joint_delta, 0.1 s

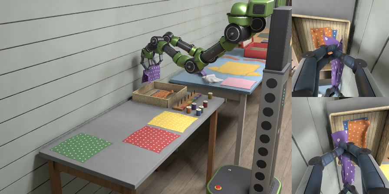R joints -13 45 71 -10 -69 -168, 785 -80 247, 13 0 -99, -99 0 -13, 0, tips 0 -1 140, 12 4 145, -12 9 143. L joints -13 44 72 -10 -69 -168, 785 87 247, 14 0 -99, 99 0 14, 0, tips 0 -8 139, 12 -17 145, -12 -13 144. Torso joints 645. Base. Camera -435 2117 897, 48 -81 -35, -86 -51 -1

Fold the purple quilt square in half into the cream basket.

R501495504499506500500t500521486i500475486m500487494 L499496502498507502500t500480484i500521492m500519491 B500500500
